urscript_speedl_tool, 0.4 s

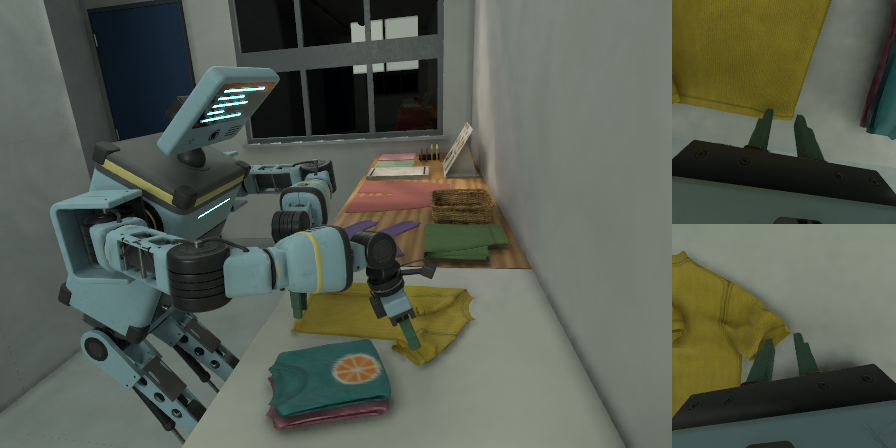R 117 494 729, 34 94 -2, 7 -5 -100, 28. L -122 502 888, 0 100 -4, -22 -4 -98, 30. Base. Camera 556, -2 31 95, 100 7 0

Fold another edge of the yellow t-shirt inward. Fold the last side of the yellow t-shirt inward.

speedl(in_tool([0.011, 0.000, 0.038, -0.02, 0.02, -0.05]), a=5) # right
rq_move(191) # right
speedl(in_tool([-0.004, 0.016, 0.024, 0.02, -0.03, 0.00]), a=5) # left
rq_move(185) # left
set_base([0.000, 0.000, 0.000])
